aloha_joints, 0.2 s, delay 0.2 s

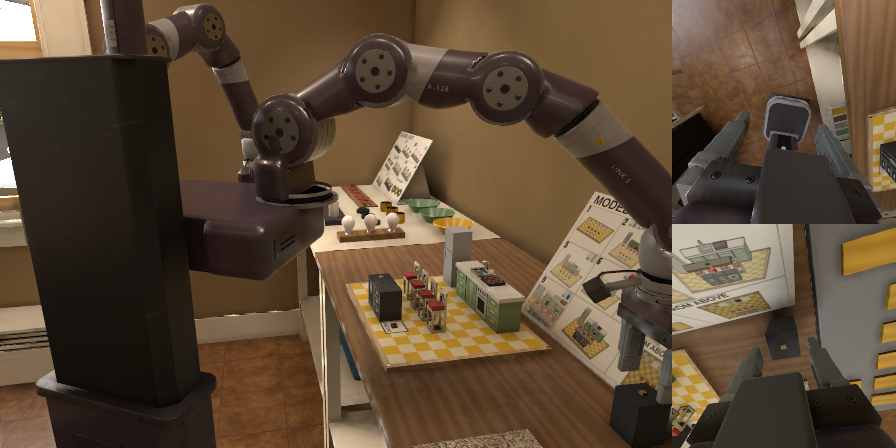R joints 88 60 26 48 0 45 -26, 76 -706 96, 0 0 -100, -89 -46 0, 64. L joints -13 36 23 94 0 27 13, 452 98 163, 0 0 -100, 0 -100 0, 94. Torso joints 827. Base. Camera -613 -504 493, 90 33 -28, 34 -94 -2
[-0.223, 0.621, 0.407, 1.636, 0.000, 0.479, 0.223, 1.00, 1.543, 1.045, 0.458, 0.844, 0.005, 0.791, -0.451, 0.68, 0.827, 0.000, 0.000, 0.000]

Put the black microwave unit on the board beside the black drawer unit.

[-0.223, 0.621, 0.407, 1.636, 0.000, 0.478, 0.223, 1.00, 1.544, 1.097, 0.455, 0.816, 0.005, 0.770, -0.451, 0.68, 0.827, 0.000, 0.000, 0.000]
